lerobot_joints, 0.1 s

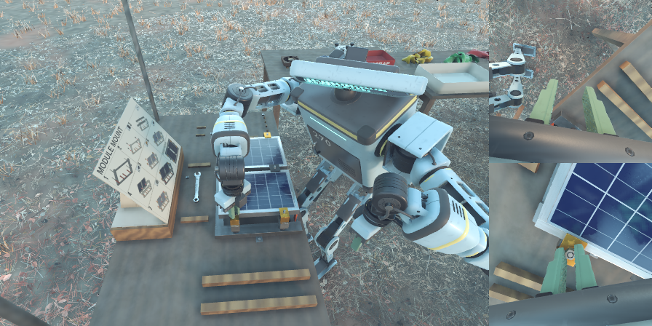R joints 131 2 -105 64 108 -82 139, 578 12 928, 0 0 -100, -98 -18 0, 12. L joints 97 72 -46 132 100 -110 -31, 364 331 989, 1 0 -100, 100 1 1, 34. Torso joints 378. Base. Camera 840 460 1643, -41 -60 -69, -82 57 0
{"right_j1.pos": 131.0, "right_j2.pos": 2.4, "right_j3.pos": -105.4, "right_j4.pos": 64.4, "right_j5.pos": 107.5, "right_j6.pos": -81.9, "right_j7.pos": 138.7, "right_grip.pos": 11, "left_j1.pos": 97.0, "left_j2.pos": 72.0, "left_j3.pos": -46.5, "left_j4.pos": 132.0, "left_j5.pos": 99.8, "left_j6.pos": -110.5, "left_j7.pos": -30.5, "left_grip.pos": 31, "t1.pos": 378.2, "forward.pos": 0.0, "left.pos": 0.0, "turn_left.pos": 0.0}

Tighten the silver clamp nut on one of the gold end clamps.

{"right_j1.pos": 131.8, "right_j2.pos": 2.3, "right_j3.pos": -107.3, "right_j4.pos": 64.5, "right_j5.pos": 109.1, "right_j6.pos": -80.7, "right_j7.pos": 160.0, "right_grip.pos": 6, "left_j1.pos": 96.9, "left_j2.pos": 71.9, "left_j3.pos": -46.6, "left_j4.pos": 131.9, "left_j5.pos": 99.7, "left_j6.pos": -110.5, "left_j7.pos": -30.5, "left_grip.pos": 31, "t1.pos": 378.5, "forward.pos": 0.0, "left.pos": 0.0, "turn_left.pos": 0.0}
